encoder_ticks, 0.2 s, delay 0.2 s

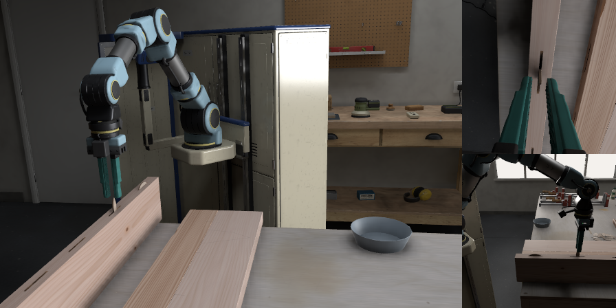R joints 62 35 15 84 -9 62 0, 522 -598 182, 0 1 -100, 71 70 0, 16. Torso joints 737. Camera 1518 -928 531, -80 54 -25, 57 82 -4
2752,2450,2214,3009,1940,2750,2048,16,737

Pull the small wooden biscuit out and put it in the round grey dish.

2747,2465,2210,3028,1937,2716,2053,16,737
